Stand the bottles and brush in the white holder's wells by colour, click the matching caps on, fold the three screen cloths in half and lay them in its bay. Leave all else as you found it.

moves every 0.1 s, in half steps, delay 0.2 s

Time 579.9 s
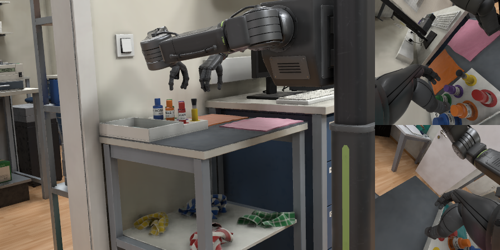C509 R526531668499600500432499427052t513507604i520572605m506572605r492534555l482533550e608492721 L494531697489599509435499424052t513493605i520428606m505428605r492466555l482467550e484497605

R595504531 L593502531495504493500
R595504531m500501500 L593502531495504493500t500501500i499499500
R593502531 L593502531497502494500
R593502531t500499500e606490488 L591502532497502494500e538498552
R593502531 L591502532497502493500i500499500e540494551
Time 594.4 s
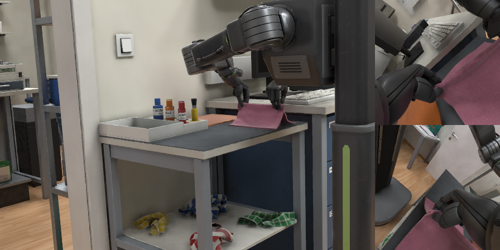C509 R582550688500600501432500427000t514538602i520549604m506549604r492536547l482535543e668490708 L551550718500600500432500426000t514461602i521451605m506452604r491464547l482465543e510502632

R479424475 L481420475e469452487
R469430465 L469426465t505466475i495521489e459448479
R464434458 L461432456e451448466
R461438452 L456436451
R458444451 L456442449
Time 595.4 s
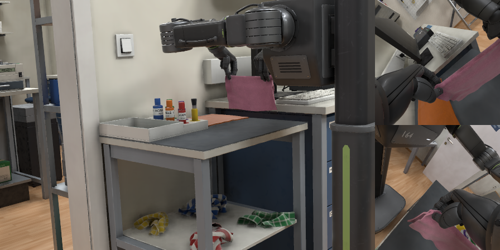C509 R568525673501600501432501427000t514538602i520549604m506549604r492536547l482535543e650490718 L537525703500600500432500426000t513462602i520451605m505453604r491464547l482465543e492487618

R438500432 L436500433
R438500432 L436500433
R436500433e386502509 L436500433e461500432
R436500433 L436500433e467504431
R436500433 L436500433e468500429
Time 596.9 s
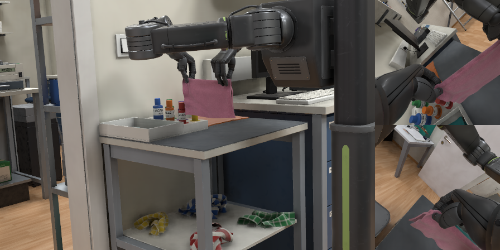C509 R529525634501600501432501426000t514538602i520549604m506549604r492536547l482535543e586490712 L498524663500600501432500426000t513462602i520451605m505453604r491464547l482465543e475490575

R438500530 L440500528510496508500
R438500548 L442500548512496510500
R438500560 L442500558512494512500e504498542
R439500564 L440498560512494512500e506496542
R439500564 L440498560514494512500e507498546
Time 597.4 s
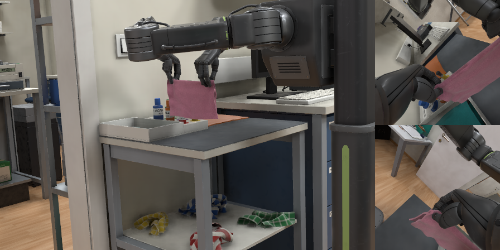C509 R516525638501600500432501426000t514538602i520549604m506549604r492536547l482535543e581491710 L484524668495600507434501425000t513462602i520451605m505453604r491464547l482465543e475491577

R439500564 L440498560514494512500e508500545
R439500564 L440498560515492514500e510510553
R439500566 L440498560515492514500e512512555
R439500566 L442500562515492514500e515508556
R439500566 L442500562514494512500
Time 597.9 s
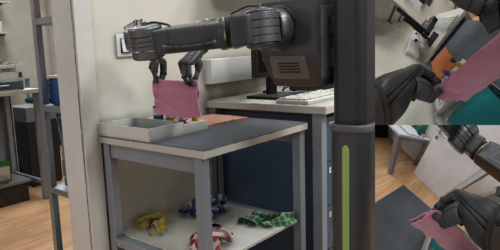C509 R503525651501600500432501426000t514538602i520549604m506549604r492536547l482535543e579492708 L471524681487598515437504422000t513462602i520451605m505453604r491464547l482465543e477491586

R439502564 L442498562514494512500
R439502564 L442498560514494512500
R442504562 L446502557515494514500
R450508556 L450508550516494511500
R461520544 L462518538516494509500
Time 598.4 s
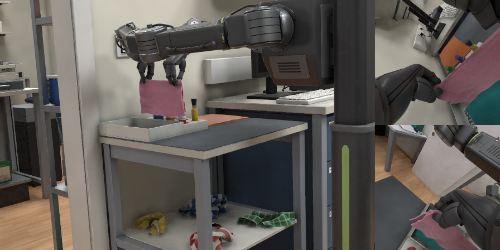C509 R489525664501600500432501426000t514538602i520549604m506549604r492536547l482535543e573492704 L458524694479595524440507420000t513462602i520451605m505453604r491464547l482465543e481492599

R473530531 L474528525516494507500
R485538519 L486536513515496505500
R494542511 L493540505515498505500
R501540506e497518496 L498538500513498504500
R503536504e500512498 L502532500511498502500
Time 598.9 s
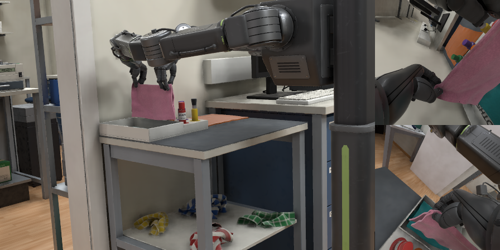C509 R483531670501600500432500426000t514538602i520549604m506549604r492536547l482535543e570495700 L452530700474591533442513420000t513462602i520451605m505453604r491464547l482465543e483496603

R505526503 L504524499508498500500
R504518501 L504516499
R504510501
hold
hold
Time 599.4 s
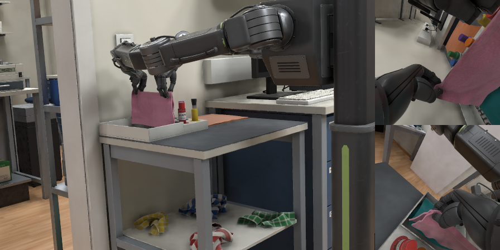C509 R483536671500600500432501427000t514538602i520549604m506549604r492536547l482535543e570496700 L452535700473589538443517420000t513462602i520451605m505453604r491464547l482465543e483501601

hold
R504500499
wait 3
L504500499502500500500
R504500501 L504502499504500499500
L504504499508500499500
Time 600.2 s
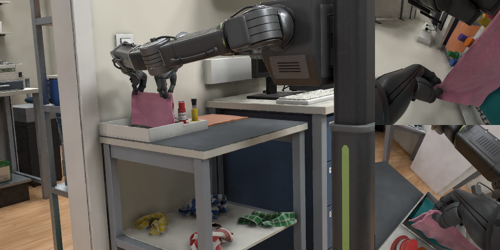C509 R483536671500600500432501427000t514538602i520549604m506549604r492536547l482535543e570497700 L452535700473589538443517420000t513462602i520451605m505453604r491464547l482465543e483501601

R507502503 L506504501510500498500
R507504503 L506504501511500496500
R509506502 L509506502513500495500
R507506503 L508508500513498495500
R507508503 L506512501513498495500
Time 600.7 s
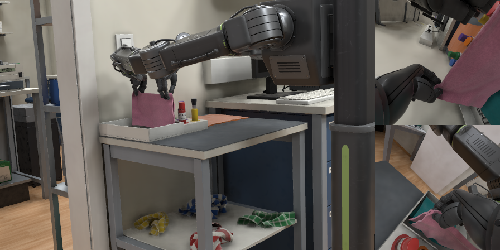C509 R484537671500600500432500427000t514538602i520549604m506549604r492536547l482535543e571497701 L453536701475587543443523421000t513461602i520451605m505453604r491464547l482465543e483504599

R502514498 L503516495510498498500
R499520492 L499522492
R493524487502500498500 L494526489504500501500
R489524484 L491528485502500502500
R486522482504500497500 L486524482501500504500
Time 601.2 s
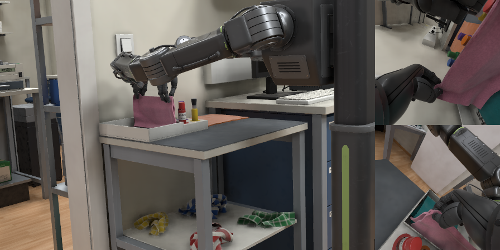C509 R483541671501600500432501427000t514538602i520549604m506549604r492536547l482535543e570499700 L452540700476584549444529422000t513461602i520451605m505453604r491464547l482465543e483508597

R484520479504500497500 L484522479
R483518477 L481518477496500503500e500500498
R483518477504502497500 L481518475496500503500e497498496
R483516477 L481518475496500503500
R483516477504500499500 L481518477496500503500
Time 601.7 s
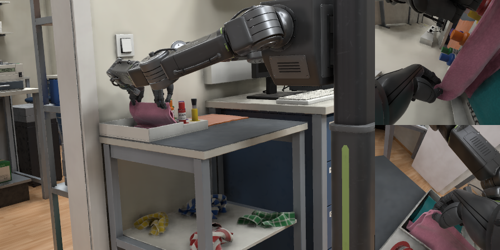C509 R479545667503600502432504427000t514538602i520549604m506549604r492536547l482535543e566500695 L449545696475584548443528422000t513461602i520451605m505453604r491464547l482465543e483510595

R481518477504500499500 L483518477494500503500
R481520477 L484518479495498505500
R483520477504500497500 L484520479493498505500
R483520477 L484520479493500505500
R483520477 L484520479493500505500
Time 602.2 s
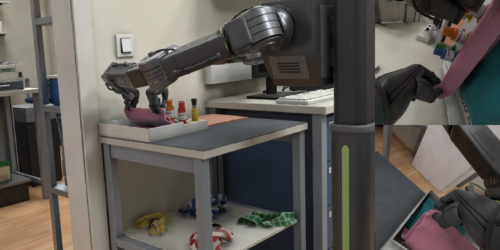C509 R475550663505600504432506427000t514538602i520549604m506549604r492536547l482535543e561501688 L444549691473585545443524421000t513461602i520451605m505453604r491464547l482465543e483510593

R483520477502500500500 L484520479493500505500
R484522479 L484522481493500507500
R484524479 L484524481491500508500
R486524480 L486524482491500508500
R488524482 L489524484491500508500
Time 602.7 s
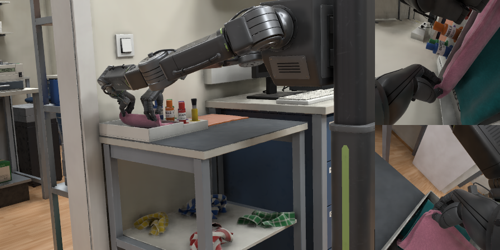C509 R471554658506600505432508427000t514538602i520549604m506549604r492536547l482535543e556503680 L440554687469586541442517420000t513461602i520451605m505453604r491464547l482465543e483511593

R491524483 L491522485491500506500
R493522485 L493520487491500506500
R493518487500500502500 L493518487
R496514491 L494514489495498505500
R499510492 L497510493
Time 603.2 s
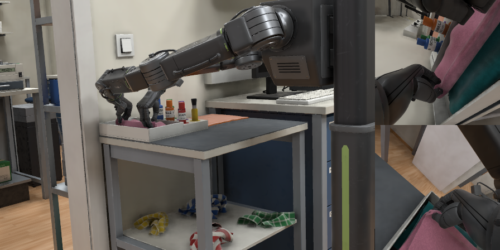C509 R468560655506600505432508427000t514538602i520549604m506549604r492536547l482535543e553504672 L437559684466587536441510420000t513462602i520451605m505453604r491464547l482465543e483511594

R501506494 L499506494496500503500
R501502496 L501504496
hold
hold
hold
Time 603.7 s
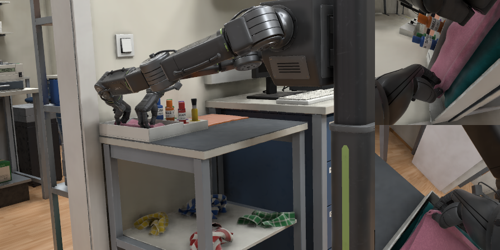C509 R467561654505600505432508427000t514538602i520549604m506549604r492536547l482535543e552504668 L436561683465587534441508420000t513462602i519451605m505453604r491464547l482465543e484511595

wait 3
R508494500 L506494501
R508492500498500500500 L507490503502498500500
R511486504 L509484504504498497500
R513480506 L509478506505500495500
R516474509 L511474506507500495500
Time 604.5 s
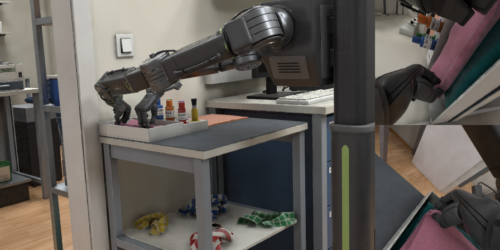C509 R467561654505600505432507427000t514538602i520549604m506549604r492536547l482535543e552504669 L436561683465587534441508419000t513462602i519451605m505453604r491464547l482465543e483511595

R516470511 L514468508507500493500
R519468513 L514466510507500493500
R519468513e515486536 L516466511509500492500
R519470513498500502500 L517468513509500494500
R519470515 L519468513509500494500
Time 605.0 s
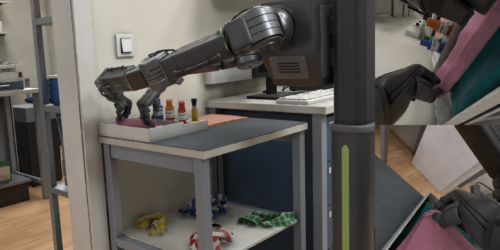C509 R469556656505600505432507427000t514538602i520549604m506549604r492536547l482535543e555503677 L438555685469587538442514420000t513461602i519451605m505453604r491464547l482465543e483510594

R519470515 L519468515507500495500
R521472514 L517470515507500495500
R519476515 L517472513507500495500e499490506
R517478513498500500500e510484521 L514476512
R514480512 L514480510506500497500
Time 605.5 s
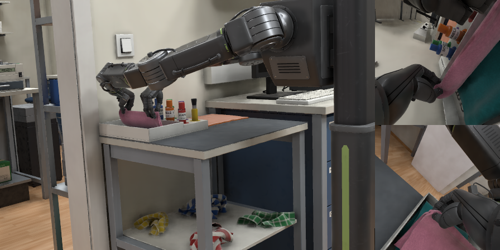C509 R472550659504600504432506427000t514538602i520549604m506549604r492536547l482535543e559501685 L441549688473586543443521421000t513461602i520451605m505453604r491464547l482465543e482510593

R514484508 L512484508
R511488506 L511488506
R509490504 L507490505502500500500
hold
hold
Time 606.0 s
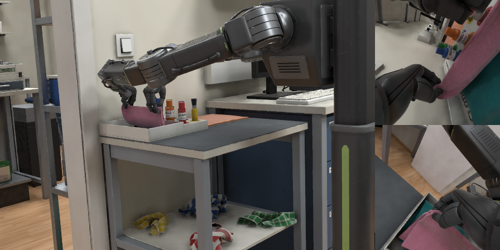C509 R474547661504600504432505427000t514538602i520549604m506549604r492536547l482535543e561499688 L443546690475585545443525422000t513461602i520451605m505453604r491464547l482465543e482509593

L504496499
hold
hold
L504498499
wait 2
R506494501 L504494501
R507490503 L506490501
R509484506 L509482504500500498500
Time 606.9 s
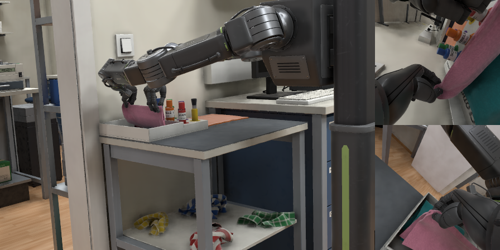C509 R475546662504600503432505427000t514538602i520549604m506549604r492536547l482535543e561498688 L443545690475585546443525422000t513461602i520451605m505453604r491464547l482465543e482509593

R510478508498502502500 L509476506
R512472510 L512470508
R512468510e509482515 L512466510
R514466512 L514464510500500498500
R514466512500500502500 L514464510
